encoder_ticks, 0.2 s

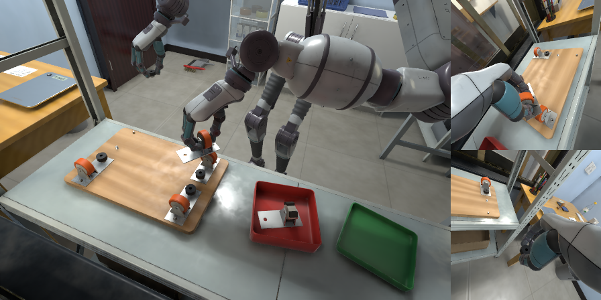R joints 113 72 -123 132 26 -68 101, 553 -326 844, 0 1 -100, 94 -34 0, 19, tips 22 38 153, 33 79 154, 9 76 154. L joints 66 41 -58 111 34 -70 41, 698 91 845, 0 -1 -100, -95 32 0, 23, tips 21 -36 153, 33 -80 155, 9 -80 155. Torso joints 476. Base. Camera 1033 414 1253, -58 -43 -69, -65 76 7
3337,2862,648,3547,2346,1277,3202,19,22,38,153,33,79,154,9,76,154,2805,2517,1389,3315,2437,1250,2519,23,21,-36,153,33,-80,155,9,-80,155,476,0,0,2048

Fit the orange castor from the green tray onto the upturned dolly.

3336,2862,647,3547,2345,1279,3203,3,23,55,148,32,71,152,9,68,151,2817,2420,1376,3280,2349,1160,2614,8,25,-70,140,31,-61,149,8,-62,147,476,0,0,2048
